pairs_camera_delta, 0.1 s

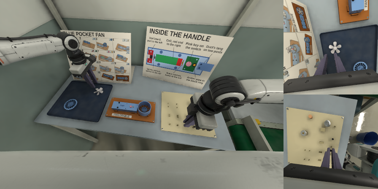R 218 139 457, 0 58 82, -13 81 -57, 7. L -304 -69 601, 0 58 82, -14 81 -57, 28. Base. Head 0 55. Camera 496, 0 -57 -82

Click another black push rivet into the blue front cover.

R: position x=-32 y=-20 z=-6 rotation rx=+0.0 ry=+0.0 rz=-0.1 grip=-7 | L: position x=+0 y=+0 z=+0 rotation rx=+0.0 ry=+0.1 rz=-0.1 | base forward=+0 left=+0 turn_left=+0.0
